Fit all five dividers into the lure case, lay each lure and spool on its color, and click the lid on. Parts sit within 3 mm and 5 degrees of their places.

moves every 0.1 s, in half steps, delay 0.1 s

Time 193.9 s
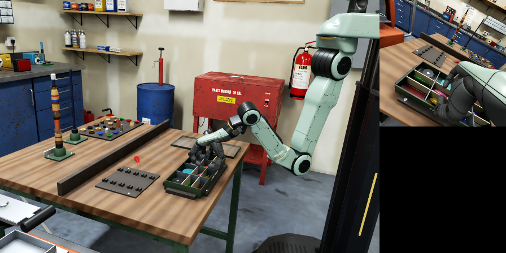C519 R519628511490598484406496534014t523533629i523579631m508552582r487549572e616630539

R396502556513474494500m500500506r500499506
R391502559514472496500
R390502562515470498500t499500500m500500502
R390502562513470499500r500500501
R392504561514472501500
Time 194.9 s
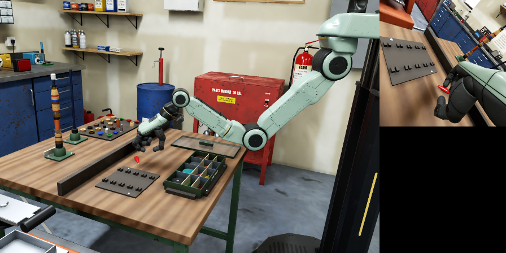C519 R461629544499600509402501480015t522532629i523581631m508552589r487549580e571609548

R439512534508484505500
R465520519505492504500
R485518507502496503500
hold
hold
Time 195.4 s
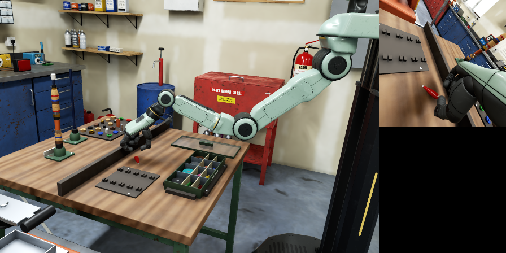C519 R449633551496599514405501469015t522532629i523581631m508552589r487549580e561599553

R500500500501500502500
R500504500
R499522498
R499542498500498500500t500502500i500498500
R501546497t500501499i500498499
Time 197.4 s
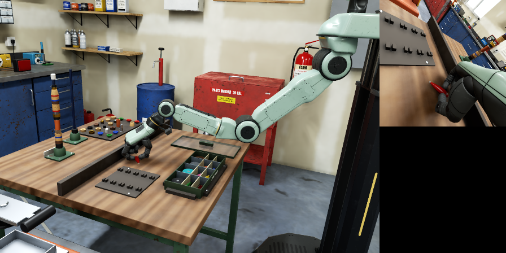C519 R449643551495599515405500468004t522539628i524572630m508553584r487549575e564602552

R500498500t500504499m500500496r500501497
R502484499
R504470495501494502500i501496499r500501498
R517472482504480502500r500501499
R533484469504468502500
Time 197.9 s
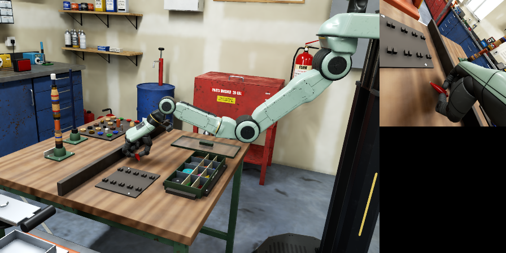C519 R450638550493599515406499465003t522540628i524572630m508553580r487550571e564602552

R538494466504464502500
R534498468504464502500
R528500474503472501500
R520500483500480500500
R509500492500490500500
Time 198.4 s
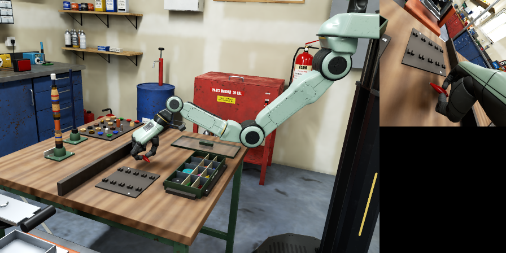C519 R458637541486598516421499439003t522540628i524571631m508553580r487550571e569606551

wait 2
R500500500
hold
R500494500
R500484500e500484500
R500474500e500470500
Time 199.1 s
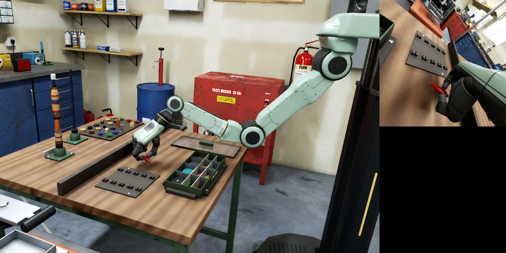C519 R459637541486598516423499437003t522540628i524571631m508553580r487550571e569607551

R500464500e500462500
R502456499e498460501
R500448500e497456499
R500450500e498456501
R500456500t501504499i500495498e498458501
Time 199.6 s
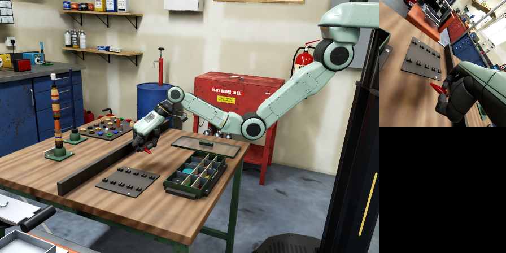C519 R459626541486598516423499437003t522540628i524571631m508553580r487550571e569597551

R500460500e500460500
R500458500e498458501
R500460500500498500500e500458500
R500460500t501505498m500501500e500458500
R501458502t501506497i501495497m500501499r500500499e500458500
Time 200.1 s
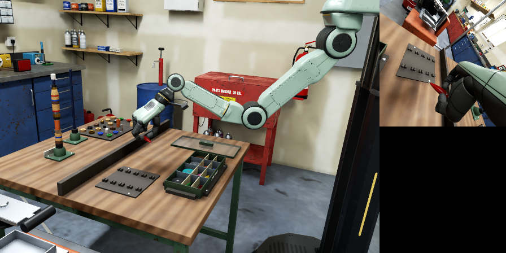C519 R459614541486598516423499436003t522539629i524571631m508553579r487550571e569585552

R500456500e500458500
R500460500t501507497i501494497m500500498r500501498e500460500
R500462500e500460500
R500462500e500460500
R500460500m500501498r500500499e500460500
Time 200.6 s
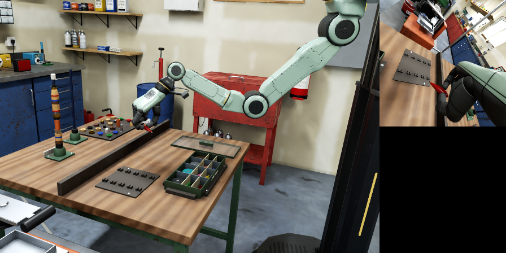C519 R459603541486598515423499436003t523540628i524571630m508553578r487551569e569574552

R500460500e500460500
R500458500e500460500
R500462500e500460500
R500460500e500460500
R500462500e502460499
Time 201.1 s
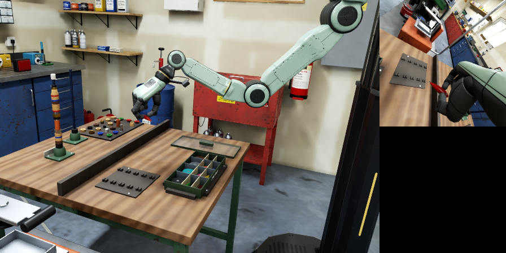C519 R459592541486598515423499436004t523540628i524571631m508554576r487551568e569563552

R500468500e503462501
R500480500e504472500
R500492500e503486501
hold
hold
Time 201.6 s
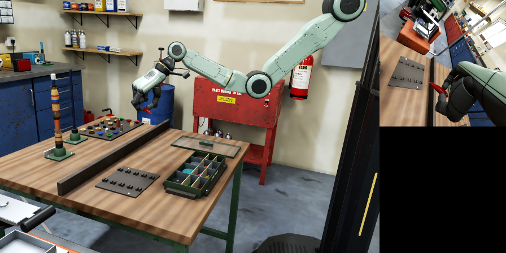C519 R459585541486598515423499436004t523540628i524571631m508554576r487551568e569554552

hold
hold
R516508488501486502500
R529518475502472503500
R539526465502462503500
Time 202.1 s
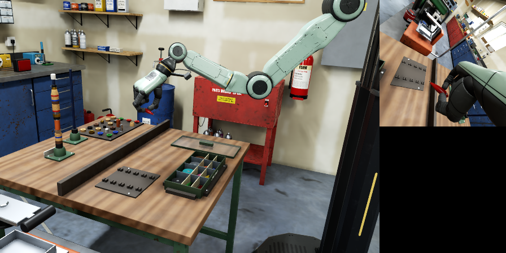C519 R461586539484598515428499431004t523540628i524571631m508554576r487551568e570555552

R543530460503456505500
R549538454503450505500
R554540451503444505500
R556540450501440506500
R557542447500440507500
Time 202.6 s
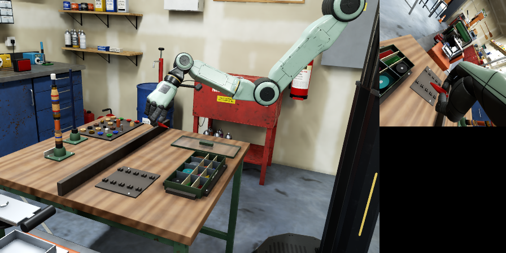C519 R474596527473596508467499406004t523540628i524571631m508554576r487551568e577561550

R557542447500440507500
R558542449499440505500
R558542449499440505500
R556542450497440507500
R555544448496440505500
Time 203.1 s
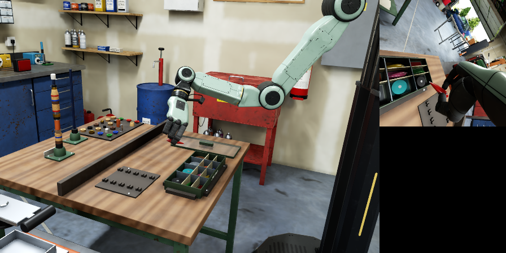C519 R489607511466593490523498403004t523540628i524571631m508554576r487551568e582564548

R553542449496440505500
R555542448496440505500
R554542451495440503500
R552540450493440504500
R550540451493442504500
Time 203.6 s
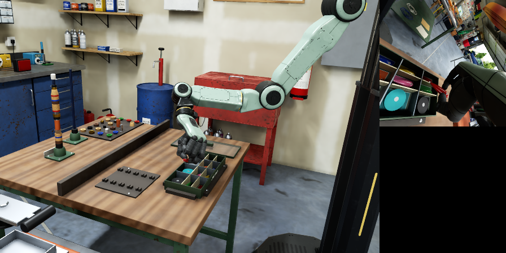C519 R506620495474590465576497435004t523540628i524571631m508554576r487551568e579562542

R548540455494446501500
R541536459496452500500
R525538476498472501500
R508536490498490501500
R500522500
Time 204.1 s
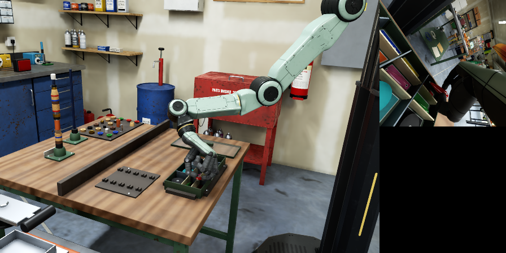C519 R515630486486588455593497465004t523540628i524571631m508554576r487551568e574558536

R499506503
hold
hold
Rt501505499i501495498
R500498500t500502499i500498499
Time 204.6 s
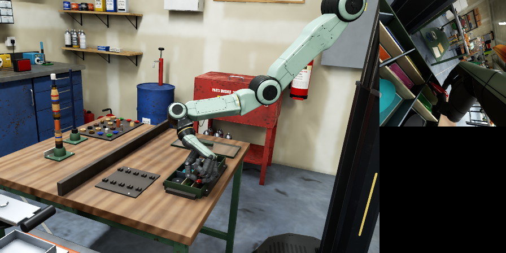C519 R515632486486588455594497465004t523540628i524571631m508554576r487551568e573557535

Rt500499500i500501500
R500496500
Rt500499500i500501500
R498494501502502499500t500499500i500501500
R494480506503508498500t500497500i499503500
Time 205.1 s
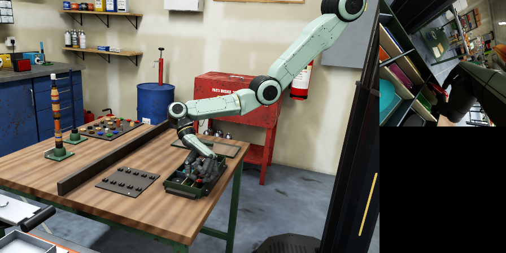C519 R515631486486588455594496465006t523538629i524573631m508554576r487551568e573557535

R489468513505516497500t500493500i499507500m500499504r500499503
R484476528510532494500i499507499m500498508r500499506
R475488541515548491500t500497500m500498509r500499506
R468494547518556487500i500502500m500499508r500499507
R463492550517558485500m500500506r500499506
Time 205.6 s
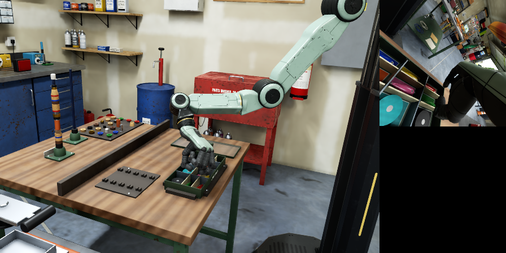C519 R509626495481594472575496434015t522532629i523581630m508552585r487550575e578561540

R463494550515560482500r500499504
R463494550512562481500
R461494552509562480500
R462494553509560480500m500500501r500500501
R463494550506556480500
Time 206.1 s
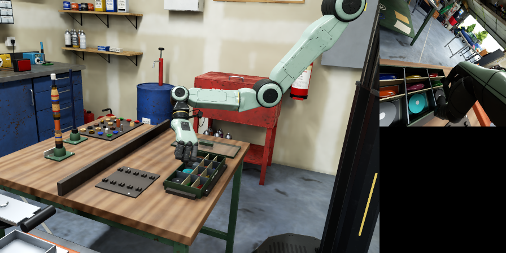C519 R500625509488599491531495405015t522532629i523581631m508552589r487549579e578561545

R467494546503550482500
R475496536501540486500
R482498525501528490500
R491498512501516495500
R498498504
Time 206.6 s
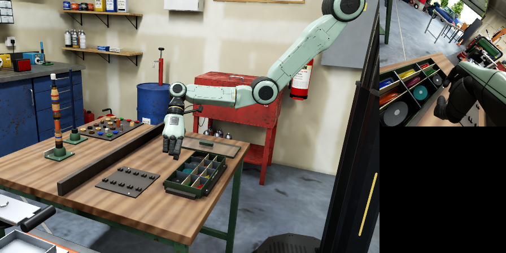C519 R493624519500600495493495400015t522532629i523581631m508552590r487549580e576560550

R500500500
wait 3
Rt504502501i499504502m500500501
Rt530517503i499521510m499499517r500499508
Rt552539494i501560505m497535553r498508537
Rt552558477i509571492m497597551r494556562
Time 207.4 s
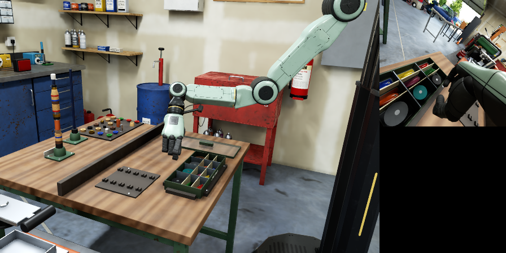C519 R493623519500600496492496400014t532536631i522588635m508551594r487548582e576560550

Rt526566463i512562476m499621515r488617532
Rt494556464i510532479m501589482r490607501
Rt488533476i505513488m501537479r499561478
Rt494512489i502502498m500508494r503513490
Rt498496506i502491510m500470518r503492506
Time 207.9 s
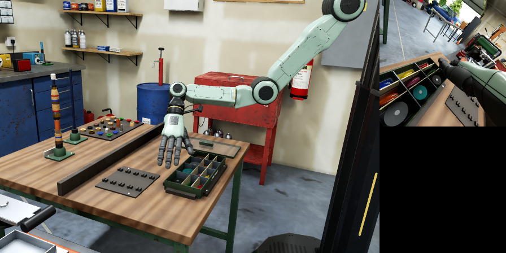C519 R493623519500600496492496400034t575620590i534670618m506676629r475664626e576560550

Rt492486517i503482517m500405516r504436520
Rt480478522i502469523m501377467r508388489
Rt473478516i502476516m502411434r508398441
Rt476488507m501467441r506449429
Rt487497499i500491504r501492457
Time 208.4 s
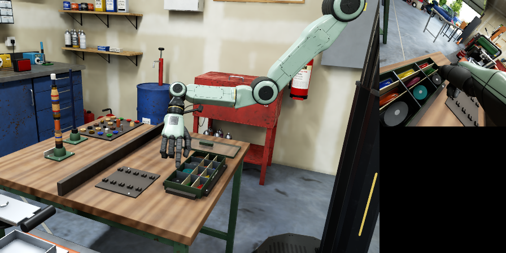C519 R493623519500600496492496400000t549598612i538639642m507548595r487545597e576560550

Rt496496501m500500492
Rt500496502m500501494r500501497
R500512500
R500534500498500501500t500498501r500500499
R500548500
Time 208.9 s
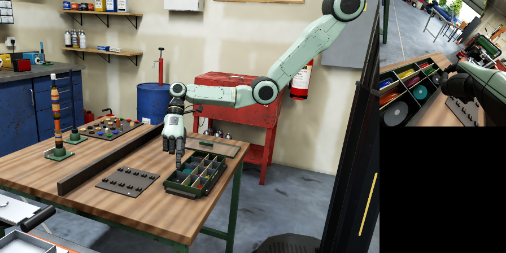C519 R493624519500600496492496400000t542594613i537632645m507548578r486546571e576560550

R500548500
R500536500
R500522500
R500512500
R500506500
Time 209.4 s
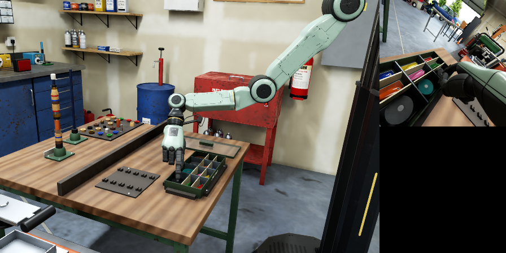C519 R493635519500600495492495400000t542593613i537632645m507548577r486545571e573558550

R502504499
R501502497
R502502496
R502502496i499499501
R502502496
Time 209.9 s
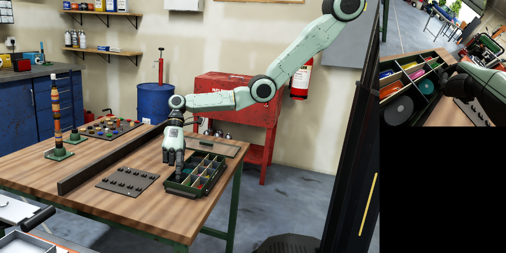C519 R493636519500600494492494400000t542593613i537632645m507548577r486545571e574558550

hold
R500500500
R500496500i500499500
R500486500
R502472499
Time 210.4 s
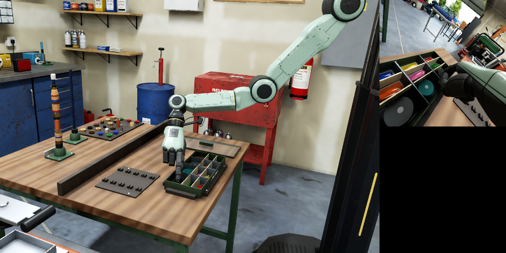C519 R493635518500600494492494400000t542593613i536632645m507548577r486545571e574559550

R509462492
R526462477
R537480468
R537506468
R528526476
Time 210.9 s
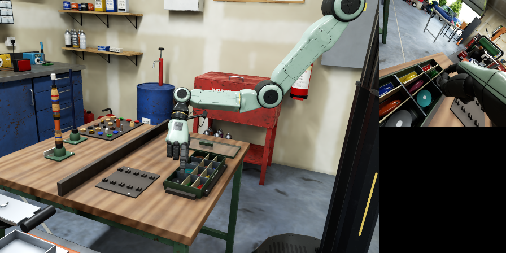C519 R499628513499600495492495400000t542593613i536631645m507548577r486545571e583565548

R513534490
R502528499
R500520500
R500512500
R500506500
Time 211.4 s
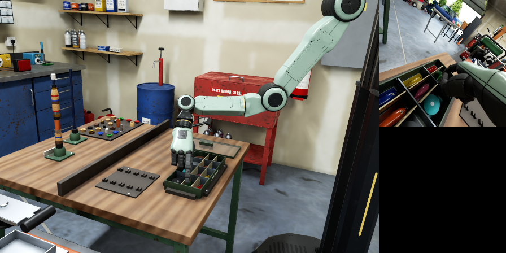C519 R502635511500600495492495400000t542593613i537631645m507548577r486545571e584565547

hold
R500504500i501500500
R502506499
R506504499
R508504498
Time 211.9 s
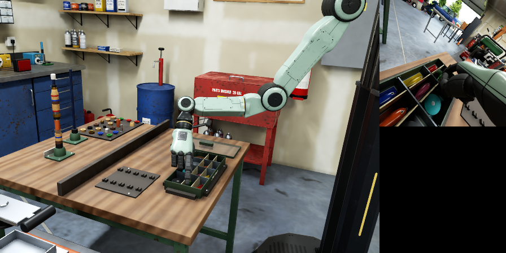C519 R502636511500600494492494400000t542593613i538633645m507548577r486545571e584565547

R510504497i499498501
R510504497
R508502498
R505500497
hold
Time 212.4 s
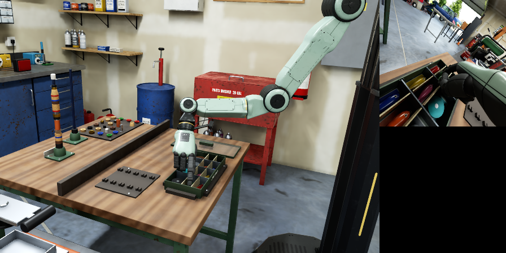C519 R504636510500600495492495400000t542593613i537632645m507548577r486545571e586567547

R502498499
R500494500
R500484500i500501500
R500472500
R512464500
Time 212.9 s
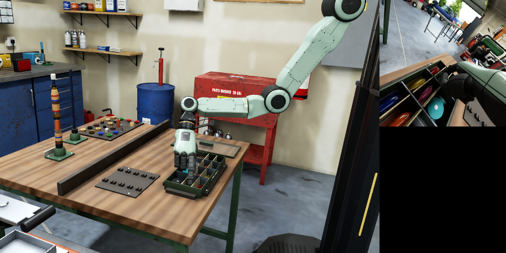C519 R505635510500600495492495400000t542593613i537632645m507548577r486545571e587567547

R531462498
R537482496
R531514498
R520536498
R506538499
